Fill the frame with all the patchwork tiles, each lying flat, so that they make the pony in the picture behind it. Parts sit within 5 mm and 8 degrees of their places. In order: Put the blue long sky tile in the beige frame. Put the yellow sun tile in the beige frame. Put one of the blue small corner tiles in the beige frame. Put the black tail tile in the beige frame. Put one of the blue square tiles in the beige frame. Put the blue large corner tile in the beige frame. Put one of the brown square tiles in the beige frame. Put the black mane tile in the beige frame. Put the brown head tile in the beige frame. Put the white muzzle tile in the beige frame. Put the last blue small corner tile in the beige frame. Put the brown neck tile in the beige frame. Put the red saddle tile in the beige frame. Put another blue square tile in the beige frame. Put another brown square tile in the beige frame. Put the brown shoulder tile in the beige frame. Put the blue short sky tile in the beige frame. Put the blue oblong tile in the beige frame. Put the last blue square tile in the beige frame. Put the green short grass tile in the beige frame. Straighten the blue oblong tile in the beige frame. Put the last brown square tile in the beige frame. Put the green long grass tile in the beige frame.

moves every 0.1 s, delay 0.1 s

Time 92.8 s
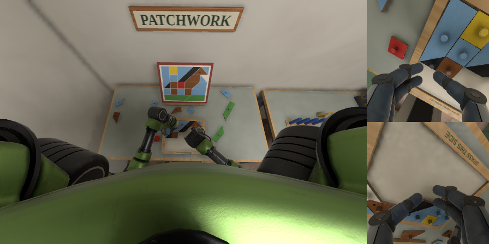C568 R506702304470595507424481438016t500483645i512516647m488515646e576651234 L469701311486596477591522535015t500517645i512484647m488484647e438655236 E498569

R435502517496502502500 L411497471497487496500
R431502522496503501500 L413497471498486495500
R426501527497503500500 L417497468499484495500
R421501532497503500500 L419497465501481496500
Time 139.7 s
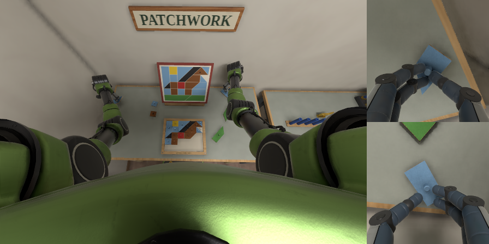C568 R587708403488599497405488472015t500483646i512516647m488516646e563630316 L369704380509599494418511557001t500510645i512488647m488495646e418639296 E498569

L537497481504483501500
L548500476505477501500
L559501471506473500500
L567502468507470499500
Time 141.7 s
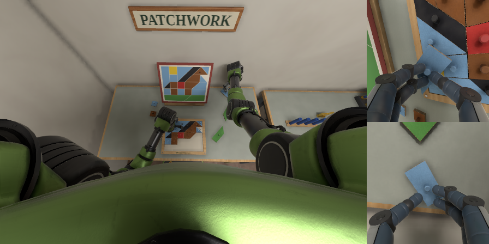C568 R587708403488599497405488471015t500483646i512516647m488516646e563630317 L486703328517588545481548414001t500510645i512488647m488495646e438656242 E498569

L574495462477463491500
L564495467477469498500
L553496473479475504500
L541499480483482507500
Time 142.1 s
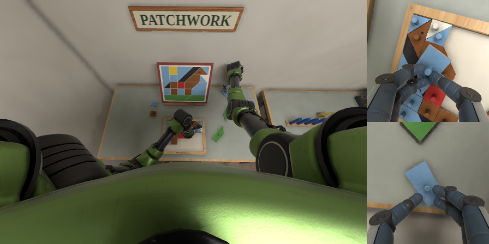C568 R587708403488599497405488471015t500483646i512516647m488516646e563630317 L510702314510595530527526407001t500510645i512488647m488495646e443656250 E498569

L529504486487488508500
L518510492490493507500
L509515496494497505500
L503516498496499503500
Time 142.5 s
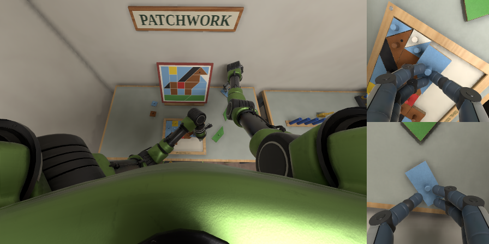C568 R587708403488599497405488471015t500483646i512516647m488516646e563630317 L521703308497599515541514410001t500510645i512488647m488495646e452655258 E498569

L501514498
L500510499
hold
L499502499
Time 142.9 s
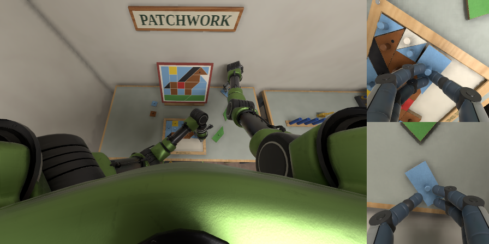C568 R587708403488599497405488471015t500483646i512516647m488516646e563630317 L522708308494599511542512410001t500510645i512488647m488495646e454654260 E498569

hold
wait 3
L498500499
hold
hold
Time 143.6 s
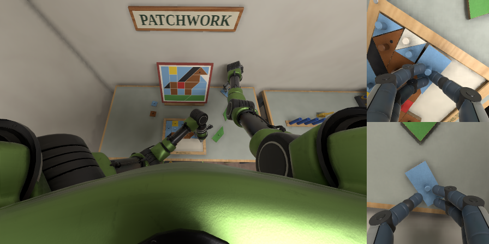C568 R587708403488599497405488471015t500483646i512516647m488516646e563630317 L522709308494599511542512410001t500510645i512488647m488495646e454654260 E498569

hold
R499504499 L499500499501497499500
R498509499 L499501499501495499500
R498514499 L499502499501494499500
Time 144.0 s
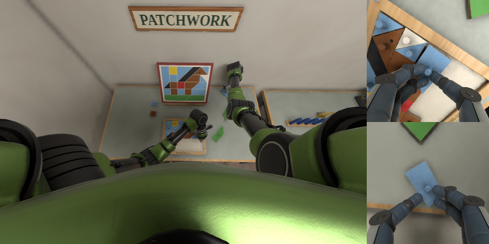C568 R587709403488599497405488471015t500483646i512516647m488516646e563630317 L522709308495599511543512411001t500510645i512488647m488495646e454655260 E498569

R498515498t500504500i500496500m500497500 L499502499
R499512499t500505500i500495500m500496500 L499504499
R499508499t500505500i500495500m500496500 L499505499
R499504499t500505500i500495500m500496500 L499506500
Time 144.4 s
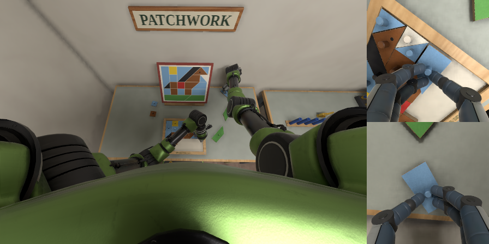C568 R587714403488599496405488471009t500487646i512512647m488513646e563628319 L522710308495599512547513413001t500510645i512488647m488495646e453655259 E498569

Rt500501500i500499500m500496500 L500505501
Rt500499500m500496500
Rm500496500 L500501501
Rm500495500
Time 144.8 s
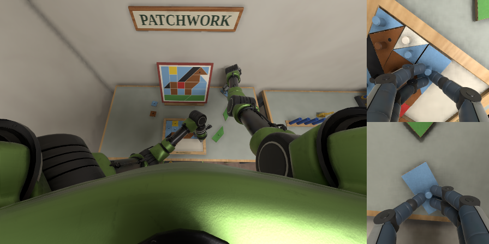C568 R587714404488599497405488471005t500488645i512512647m488509646e563627320 L522712309495599512547513413001t500510645i512488647m488495646e453655259 E498569

Rt500501500i500497499m500500499
Rt500504499i500495498m500499499
Rt500505498i500494498m500499499
R499495498 Lt500498500i500503499
R498485498 L499501499t500501500i500501500
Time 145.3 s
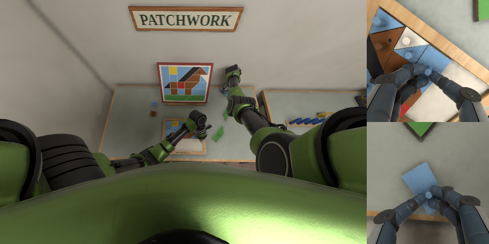C568 R587714404488599497405488471003t500489645i512512647m488506646e563627320 L522712309495599512547513413001t500510645i512488647m488495646e453655259 E498569

R498473497t500503499 Lt500501500i500498500m500498500
R496465494500499500500t500502499i500495498m500501500 L499501499t500503500i500497500m500497500
R492467487500497500500 L499500499t500504500i500496500m500495500
R485478477500495500500 L499499499t500506500i500496500m500492501
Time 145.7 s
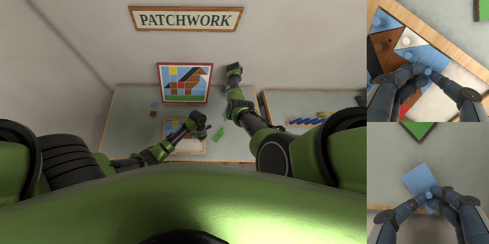C568 R586708403488599497405488471002t500490645i512512647m488505645e562631316 L522712309495599512547513413004t500511645i512486647m488494645e453655259 E498569

R477490465499492500500 L499494499t500506501i500499500m500493501
R469497452499489500500 L499488499t500506501m500495501
R462499441499487500500t500503499m500499500 L497481501501499500500t500502500i500501499m500497500
R456499432500485500500i500495498 L492476504501497500500t500499500
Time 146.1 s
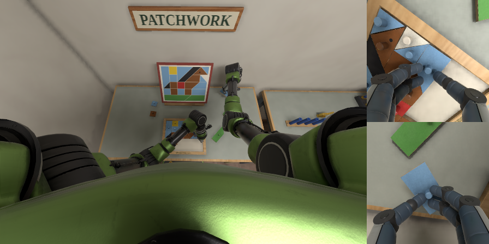C568 R580702393489599496408488464003t500489645i512511647m488506645e559641303 L522711309495599511547513413016t500518646i512484647m488486646e453655259 E498569

R453499428500484500500t500504499 L482478511501493500500m500499500
R452499426500483500500 L468485521501487499500t500499500
R452500426499483501500 L452493533501481500500
R452500425499482501500 L437497544501475500500
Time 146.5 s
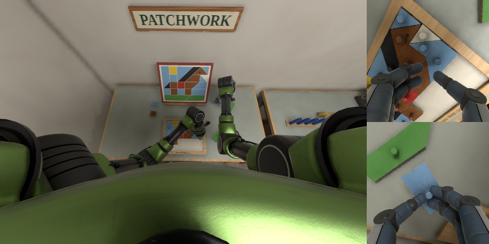C568 R565702371490599494415489448002t500489645i512512647m488505645e553652278 L517704312494599512553513416015t500517646i512484646m488485646e451655259 E498569

R452500426499482501500 L428499551501472500500
R452500426499483500500 L425499555501471500500
R452500426499483500500 L424500556501471501500
R452500425499483501500 L425500556501472501500
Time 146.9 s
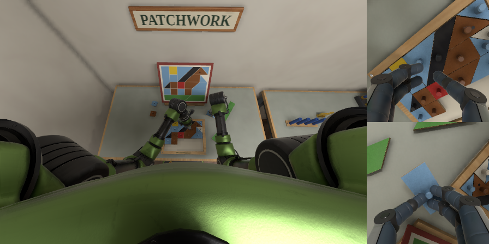C568 R550702346492599492428489432002t500490645i512512647m488505645e552656253 L496703328492599510576513436015t500517646i512484646m488485646e447655258 E498569

R453500425499483501500 L426499556501472501500
R453500426500483501500 L427499556501472501500
R456501431500484501500 L429499556501473501500
R460501438499486501500 L431499555501475501500
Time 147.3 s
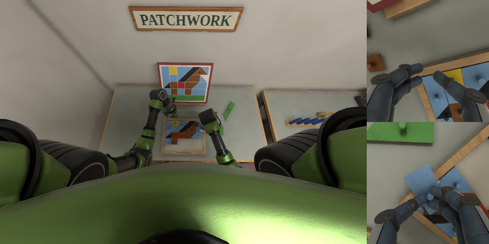C568 R534702321494599491442489419001t500490645i512511647m488505645e561653233 L471703348489599507592513464015t500517646i512484646m488485646e445654266 E498569

R468503449499488501500 L437499554501478501500
R476505461499491501500 L445499551501481501500
R484510474499494501500i500495498m500499499 L456500544500485501500
R490514485 L468502535500490500500
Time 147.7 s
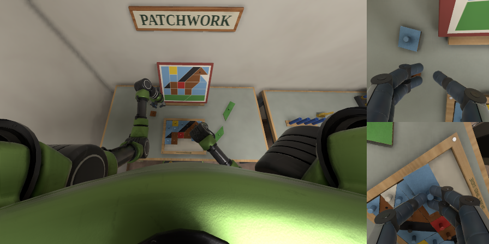C568 R522703303495599490455489411001t500490645i512511647m488505645e575650229 L449703366487599504599513490015t500517646i512484646m488485646e441651279 E498569

R495516493t500502499i500496499m500499500 L479505524499494500500
R498515497t500501499m500500501 L489508513499497499500
R500510498 L495509506499499500500
L499508502499500500500
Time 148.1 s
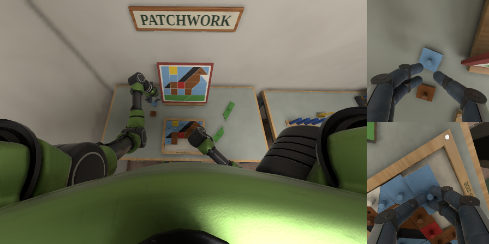C568 R520707299495599489458488410001t500490645i512511647m488505645e577649230 L440705375487599501599513499015t500517646i512484646m488485646e438647289 E498569

Rt500502500i500497499 L500506500
hold
hold
hold
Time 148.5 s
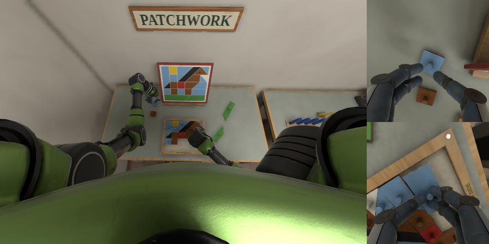C568 R520709299495599489458488410001t500490645i512510647m488505646e577649230 L440707376487599500599513499015t500517646i512484646m488485646e438646290 E498569

hold
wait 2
R500501500m500499499 L501499499
hold
hold
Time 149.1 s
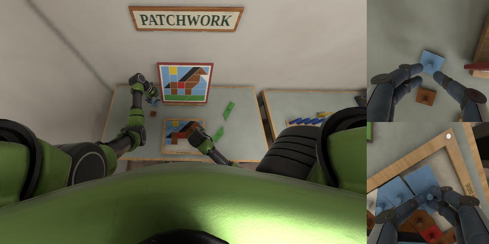C568 R520709299495599489458488410001t500490645i512510647m488505645e577649230 L440708376487599500599513499015t500517646i512484646m488485646e438646290 E498569

hold
R501500500501498500500 L501505499
R501500500502497500500 L501510499
R501501500502496500500 L501515499
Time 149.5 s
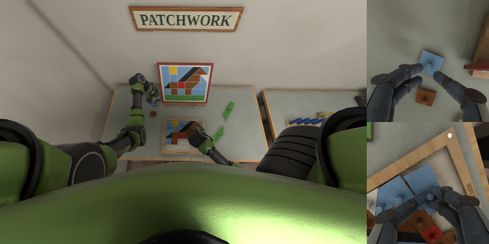C568 R520709299495599489459488410001t500490645i512510647m488504645e577649230 L440708376487599500599513499015t500517646i512484646m488485646e438646290 E498569

R500502500 L501515499t500496500i500504500m500504500
R499504500 L500513499t500495500
R500506500 L500510499t500495500i500504500m500505500
R500506501 Lt500495500i500505500m500505500
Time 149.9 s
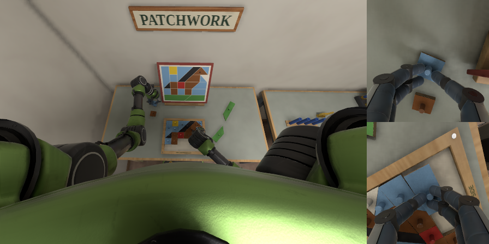C568 R520710300495599490461489409001t500490645i512510647m488504645e578649229 L440713376487599500599513499009t500513646i512487646m488488646e438646291 E498569

R501505502 Lt500499500i500502500m500505500
Li500499500m500505500
R501501500 Lt500501500m500505500
Lt500496499i500504499m500501499
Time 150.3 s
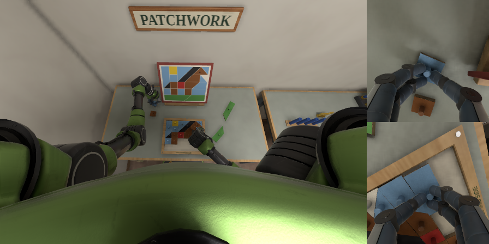C568 R520712301495599490461489408001t500490645i512510647m488505645e577649229 L440714376488599500599512499004t500511645i512487647m488493647e438646291 E498569

Lt500494498i500506498m500501498
Lm500500499
Li500506498
R500500499i500498500 L500495499
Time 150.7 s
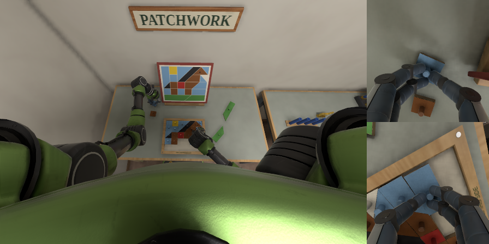C568 R520712300495599490461489408001t500490645i512510647m488505645e577649229 L440714376488599500599512499001t500510645i512488647m488495645e438646291 E498569

R500501499t500501500i500499500 L500485499
Rt500498500i500501500m500502500 L502473497
R500501499t500497500i500503499m500503500 L505465492500499499500
Rt500495500i500504499m500505500 L512468481500498500500t500498499i500505498m500499500
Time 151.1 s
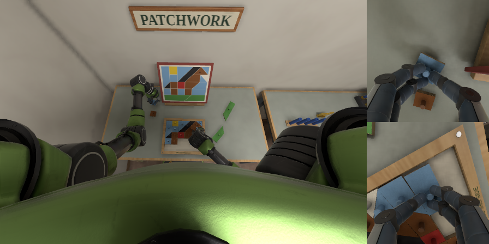C568 R520712300495599490461489408002t500489645i512511647m488505645e578649229 L441709376488599500599512499001t500509645i512488647m488495645e438646290 E498569

R500499499t500495500i500505500m500508501 L522479467500497500500
R500495500t500494500m500508501 L533490452500495500500t500497499i500506498m500501500
R500488500t500495500i500501500m500506501 L542497440500494500500t500496499m500501500
R503481500500503500500t500498501 L547499432500493500500
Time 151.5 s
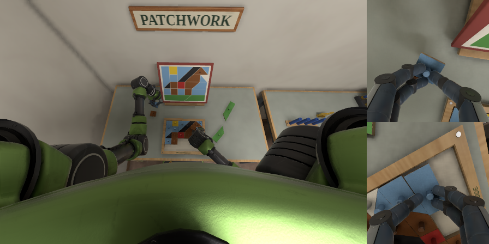C568 R520712300495599490461489409014t500483645i512516647m488513646e577649229 L448702364488599500599512503002t500510645i512488647m488494645e441651280 E498569

R508476501500507500500t500500501 L549500428499493500500
R518479504500516500500t500501500 L550500426499492500500
R529486509500527500500 L550500426499492499500
R540494512500537500500 L550500426500492499500
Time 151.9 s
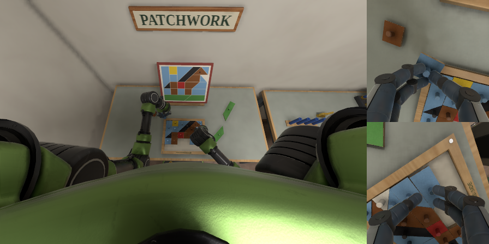C568 R523705301494599491455489412016t500482646i512516647m488515646e577649228 L463702344487599499599513511001t500510645i512488647m488495645e443656258 E498569

R547498514499543500500 L550500426500493499500
R550499515499546500500 L549500428500493499500
R551499515499548500500 L548500430499493499500
R552500514500548499500 L543502437499493499500
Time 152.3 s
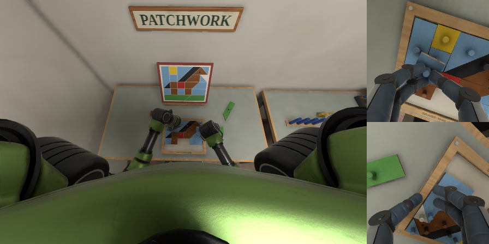C568 R539704307489599494416487447015t500483645i512516647m488515646e568649223 L482702317487599498597513520001t500510645i512488647m488495645e437655238 E498569

R552500514500548499500 L535505448499494499500
R549502513500545499500 L525509464500496499500
R543503512499540499500 L515514479
R533506509499530499500 L507516490
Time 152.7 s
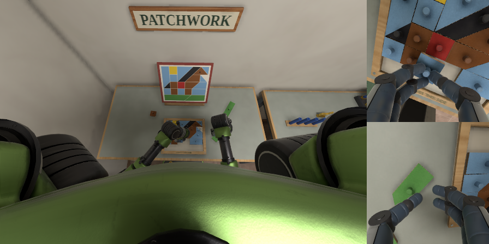C568 R556704312487599500401487498015t500483645i512516647m488515646e557651225 L493704300488599497596513526001t500510645i512488647m488495645e428653232 E498569

R521508506499519499500 L503515496t500498499i500505498m500499500
R510509502500510499500 L501510499
R504508500
R501506499
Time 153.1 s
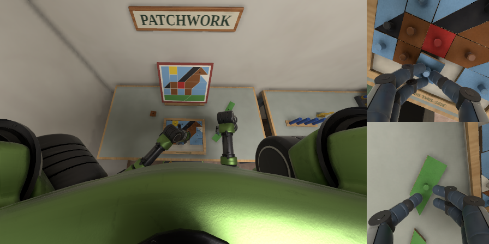C568 R563706313488599502403487521015t500483645i512516647m488515646e552653230 L495709298488599497596512527002t500510645i512488647m488494645e426653232 E498569

hold
hold
hold
R499505501 L500501500500497500500
R499510501 L500502500500495500500
